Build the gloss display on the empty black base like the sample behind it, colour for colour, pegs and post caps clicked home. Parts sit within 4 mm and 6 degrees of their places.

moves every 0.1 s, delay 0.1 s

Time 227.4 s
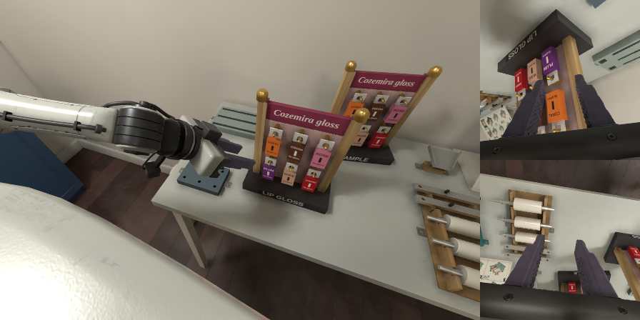C549 R603565270509597524406500535046e626527190 L502598338562569539449497586047e387539307 E528549

L474482511498516503500
L473479511497518504500
L472477510497519503500
L477479507498517502500
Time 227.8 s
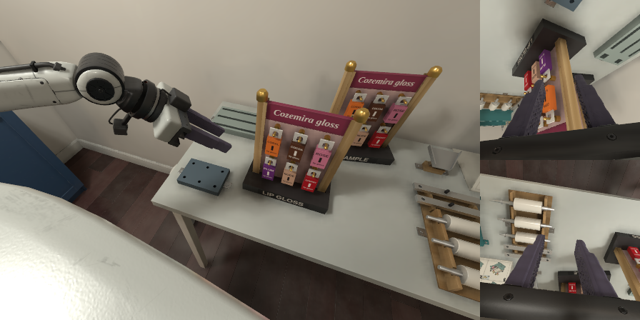C549 R603565270509597524406500535046e626527190 L490589344566572521472498596047e378537296 E528549

L484484505498513502500
L491492502499508501500
L497497501
hold
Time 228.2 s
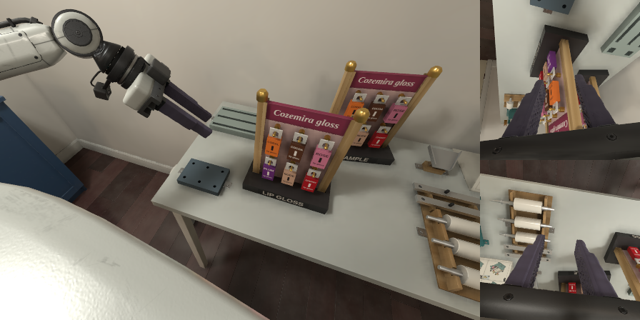C549 R603565270509597524406500535046e626527190 L482582347567574506490500600047e378536296 E528549

hold
hold
hold
hold
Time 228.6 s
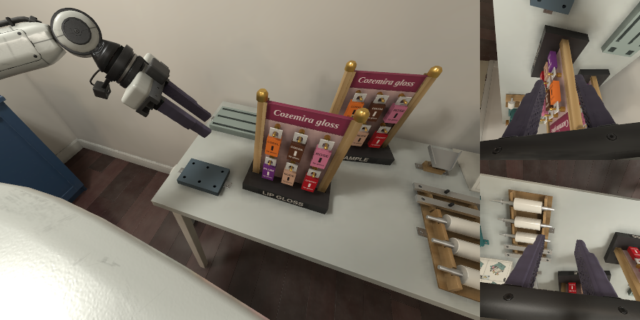C549 R603565270509597524406500535046e626527190 L482582347567574506492500600047e378536296 E528549

hold
hold
hold
hold
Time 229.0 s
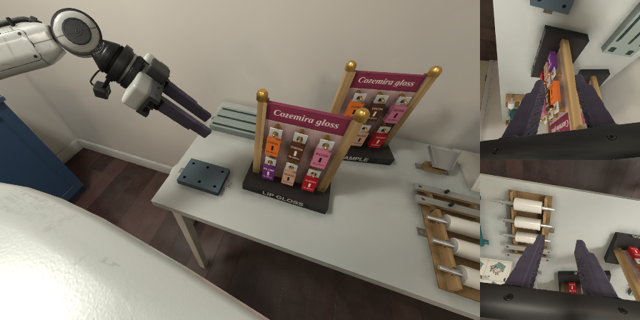C549 R603565270509597524406500535046e626527190 L482582347567574506491500600047e378536296 E528549

done
